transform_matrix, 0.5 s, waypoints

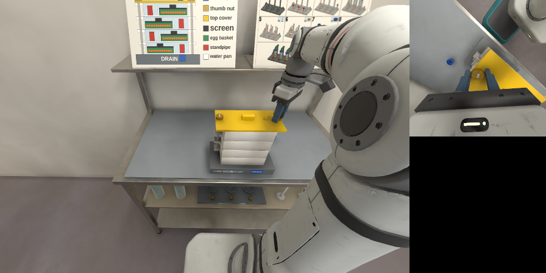R 452 -99 258, 0 1 -100, -71 71 1, 34. Base. Head 1 43. Camera 6 152 572, 73 2 -68, 2 -100 0
matrix: -0.708 -0.706 -0.001 0.452 -0.706 0.708 0.007 -0.099 -0.004 0.005 -1.000 0.258; gripper: 0.034
base: 0.000 0.000 0.000
head: 0.025 0.752

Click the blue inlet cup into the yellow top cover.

matrix: -0.697 -0.717 -0.002 0.459 -0.717 0.697 0.011 -0.105 -0.007 0.009 -1.000 0.285; gripper: 0.038
